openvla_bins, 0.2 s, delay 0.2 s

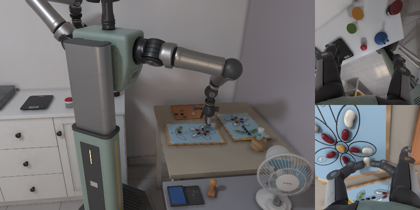R 304 122 1590, -1 85 53, 2 -53 85, 10, tips 0 -15 129, 23 87 141, 0 13 131, -23 87 141. L -514 -386 1705, -1 90 44, 91 19 -37, 126, tips 0 76 145, 23 -74 147, 0 -74 147, -23 -74 147. Base. Camera 839, 1 -90 -44

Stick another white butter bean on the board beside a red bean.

133 134 118 127 125 125 0 128 128 128 128 128 128 128 128 128 128 128 128 128 128 128 128 128 128 255 128 128 128 128 128 128 128 128 128 128 128 128 128 128 128
